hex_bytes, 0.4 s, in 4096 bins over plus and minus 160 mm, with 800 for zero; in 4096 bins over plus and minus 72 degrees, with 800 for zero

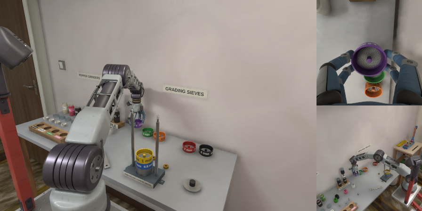R -136 524 1162, 0 100 0, 56 0 83, 67, tips 19 -41 146, 18 41 146, -18 40 146, -18 -40 146. Base. Camera 599, 1 32 95, 100 -3 0

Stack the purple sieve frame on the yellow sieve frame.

4955CD6B180E7FC83193D80774E81C8008F98438008EF842800715840800800800
